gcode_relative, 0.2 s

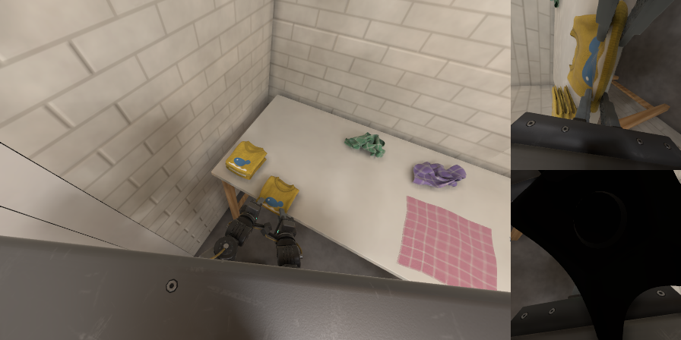R 414 -73 814, 89 9 -45, 45 -21 86, 16. L 454 16 814, 80 -33 -50, -46 21 -86, 16. Base. Head 6 57. Camera 119 7 1597, 54 5 -84, 10 -99 0

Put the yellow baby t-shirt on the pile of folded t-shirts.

T1 G91 G1 X0.0 Y0.0 Z0.0 A0.0 B0.0 C0.0 S8.2
T2 G91 G1 X-0.1 Y0.1 Z0.9 A0.0 B0.0 C0.0 S8.1
